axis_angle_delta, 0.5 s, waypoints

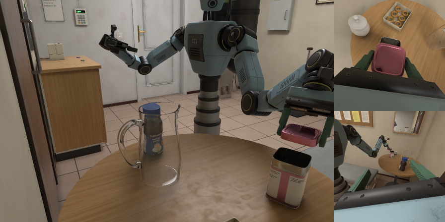R 446 -111 315, -20 98 -7, 92 21 33, 110. L 289 732 151, 63 24 -74, 35 -94 0, 81. Camera 810 1027 402, -43 -83 -34, -89 46 -1

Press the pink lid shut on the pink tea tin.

right position: 0.0 0.0 0.0
left position: 4.4 1.7 -1.8; rotation: -0.16 0.14 0.98 0.8; gripper: 7.5
